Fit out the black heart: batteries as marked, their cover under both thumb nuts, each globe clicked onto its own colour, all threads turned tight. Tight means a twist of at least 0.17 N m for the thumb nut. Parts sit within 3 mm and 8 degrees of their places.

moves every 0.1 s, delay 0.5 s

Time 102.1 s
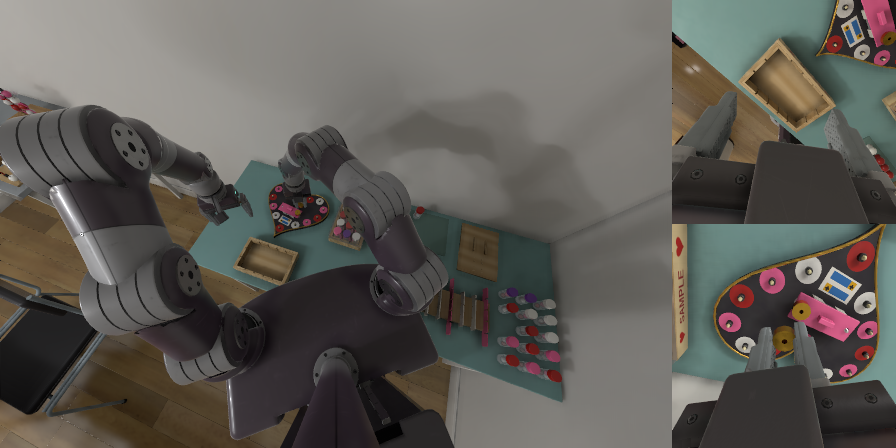C563 R461695372499600500401499483022e489586335 L415658337499600500595501530094e428547296 E483563

hold
R495500499
hold
hold
hold
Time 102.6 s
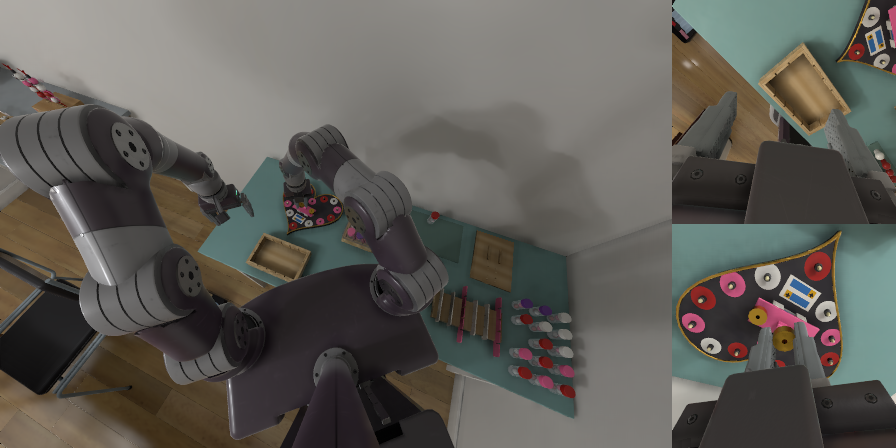C563 R463695372499600500401499483022e491586335 L417658337500600500595500530094e430547296 E483563

hold
R494499509500497500500
R486501518500494500500
R482508523500492500500
R483515524500491500500
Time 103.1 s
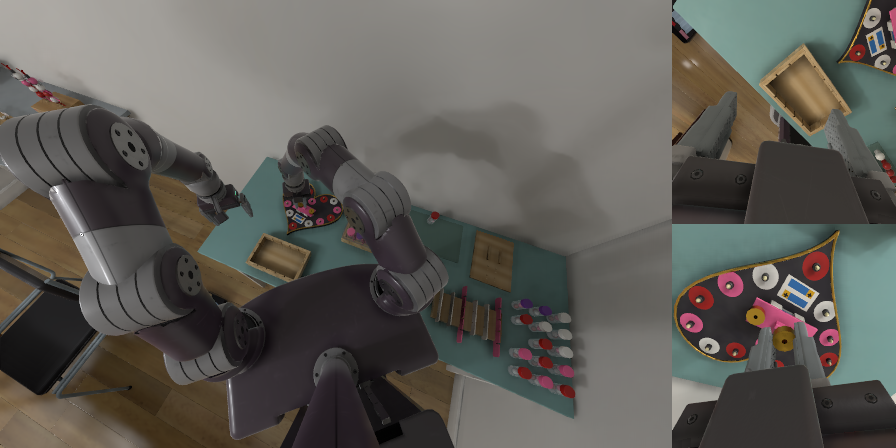C563 R462695371500600500401500483022e492586335 L417659336500600500595500530094e431547295 E483563

R489520516501492501500
R496521506501495501500
R500513500501497501500
hold
hold
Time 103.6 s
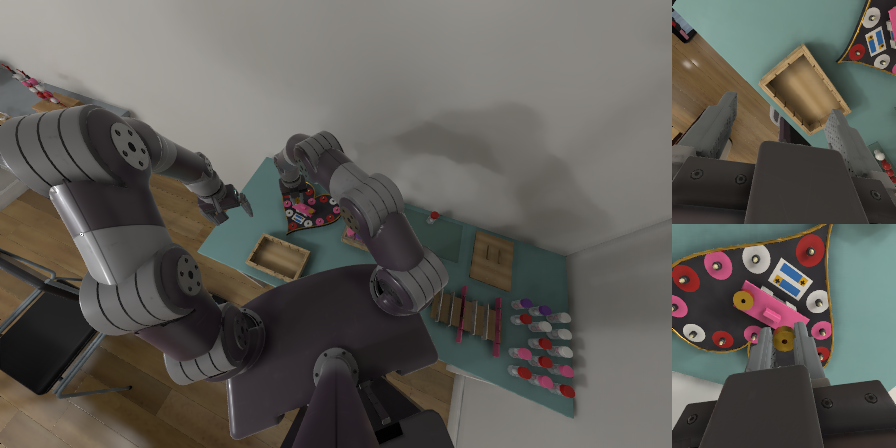C563 R457697378500600500403500476022e490593337 L416659337500600500595500530094e431547296 E483563

hold
R500504500
R500508499
R501508499
R501504499
